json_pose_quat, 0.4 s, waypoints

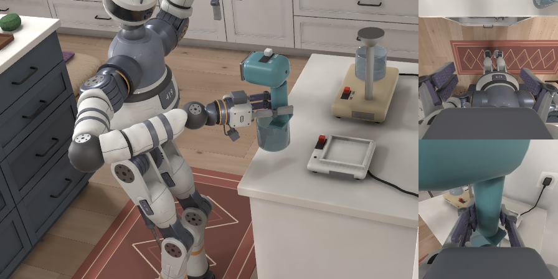R 494 -147 1072, 78 61 -14, 61 -79 0, 40. L 272 70 1218, 0 0 -100, 0 -100 0, 120. Camera 934 -1403 1944, -38 72 -58, 91 39 -12
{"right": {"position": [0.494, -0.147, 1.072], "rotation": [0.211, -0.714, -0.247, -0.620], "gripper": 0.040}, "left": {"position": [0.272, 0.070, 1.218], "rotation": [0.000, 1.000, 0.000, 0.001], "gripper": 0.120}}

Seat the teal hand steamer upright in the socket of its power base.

{"right": {"position": [0.500, -0.147, 1.087], "rotation": [0.214, -0.714, -0.246, -0.619], "gripper": 0.024}, "left": {"position": [0.272, 0.070, 1.217]}}
